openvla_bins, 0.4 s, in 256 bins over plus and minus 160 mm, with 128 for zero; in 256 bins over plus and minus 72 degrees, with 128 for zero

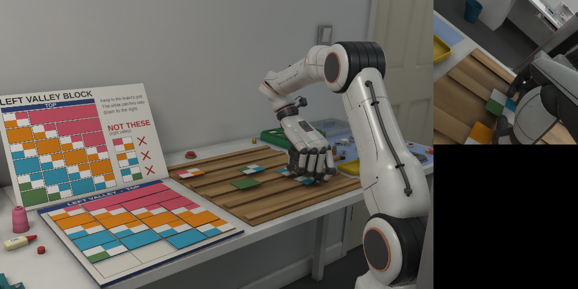R 268 106 1255, -3 95 31, 63 26 -73, 26, tips 23 33 156, 24 98 156, 9 61 100, -14 57 90, -30 56 81. Base. Camera 479, 2 -95 -30

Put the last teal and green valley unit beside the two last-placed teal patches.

123 114 118 128 124 127 20 128 128 129 128 128 128 128 128 123 127 129 124 128 129 124 128 128 128
